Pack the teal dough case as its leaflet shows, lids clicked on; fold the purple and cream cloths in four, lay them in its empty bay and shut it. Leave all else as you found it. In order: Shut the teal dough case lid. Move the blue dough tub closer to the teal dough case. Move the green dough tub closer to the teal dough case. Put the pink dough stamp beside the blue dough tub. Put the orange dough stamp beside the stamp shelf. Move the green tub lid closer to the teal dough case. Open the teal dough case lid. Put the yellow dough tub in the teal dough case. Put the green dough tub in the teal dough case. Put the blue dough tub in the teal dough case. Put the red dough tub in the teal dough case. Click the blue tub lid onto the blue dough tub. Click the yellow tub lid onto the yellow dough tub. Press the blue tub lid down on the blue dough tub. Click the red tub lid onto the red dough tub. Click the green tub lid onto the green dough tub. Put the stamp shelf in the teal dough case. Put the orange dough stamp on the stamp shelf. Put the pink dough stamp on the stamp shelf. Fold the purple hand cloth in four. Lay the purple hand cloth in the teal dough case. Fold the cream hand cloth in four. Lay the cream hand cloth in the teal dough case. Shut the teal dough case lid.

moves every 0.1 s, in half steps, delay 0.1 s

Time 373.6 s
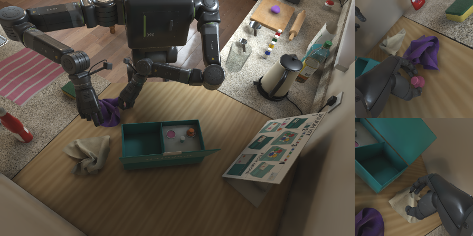C557 R449700374500600500538500407040t515520624i524574625m506575625r490540566l479539560e374652441 L472739419500600500566500576031t515476625i524430626m507430625r490459566l479461560e567685423

Lt500495500i500506500m500505500
Lt500495500i500506500m500505500
Lt500495500i500506500m500505500
Lt499495500i500506500m500505500
Lt499495500i500506500m500505500
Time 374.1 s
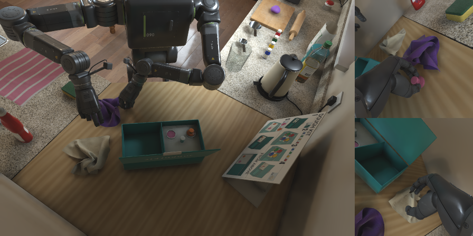C557 R449700374500600500538500407040t515520624i524574625m506575625r490540566l479539560e374652441 L472739419500600500566500576015t516469625i524439626m507438625r490459566l479461560e567685423

Lt500495500i500506500m500505500
Lt500500499i499501500m500505500
Lm500506500
Lt501493498i499505498m500501499
Lt501487497i499507498m499501498r500500498l500500498
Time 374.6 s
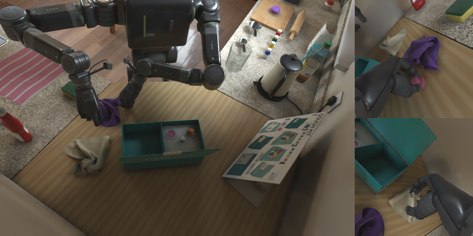C557 R449700374500600500538500407040t515520624i524574625m506575625r490540566l479539560e374652441 L472739419500600500566500576012t515470625i523442626m507444626r490459566l479461560e567685423

Lt501486497r500500497
Lt501489498m500503499l500500497
Lr500500497
Lr500500497l501499498
Li499507498r500500497l501499498
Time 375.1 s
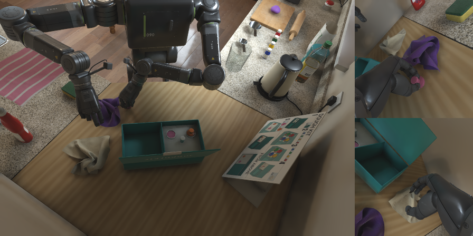C557 R449700374500600500538500407040t515520624i524574625m506575625r490540566l479539560e374652441 L472739419500600500566500576009t514466625i524443626m507442625r490460562l479460556e567685423

hold
Lr500499497l500500498
L502494502
L502488502
L502478502t502490497r499499499l500499499
L504470500
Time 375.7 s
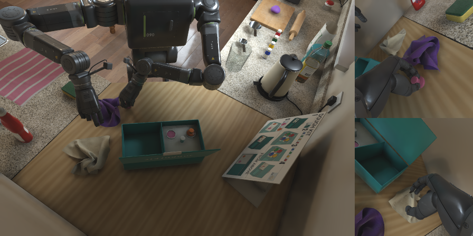C557 R449700374500600500538500407040t515520624i524574625m506575625r490540566l479539560e374652441 L472738419500600500565500576009t514466625i525443626m507442625r490459558l479460553e567685423

L515452494
L528436485
L539422479e536448488
L545416475i498508497e541442491
L550416472e547444496
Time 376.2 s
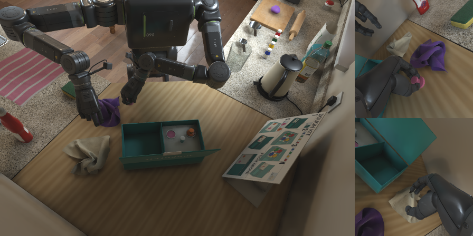C557 R449700374500600500538500407040t515520624i524574625m506575625r490540566l479539560e374652441 L476727417500600500565500576009t514466625i525443626m507442625r490458558l478459553e571678421

L552420468e552446500
L560438457500494500500e556456507
L567454448500488500500e557468513
L572474438500482500500t503490498e558480517
L574486434500482500500
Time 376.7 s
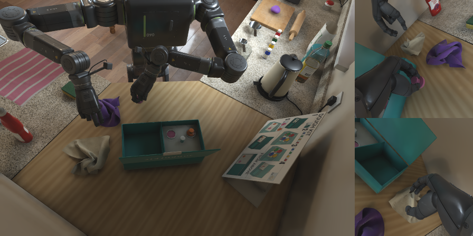C557 R449700374500600500538500407040t515520624i524574625m506575625r490540566l479539560e374652441 L488711407500600500563500578009t514466625i525443626m507442625r490458558l478459553e584667422

L575494432498482500500
L575494432498482500500t503492498i498506498m499502499
L575496432500480500500r500500501l500501501
L573496432500480500500
L573494432500482500500t502492498m500502499e532488518
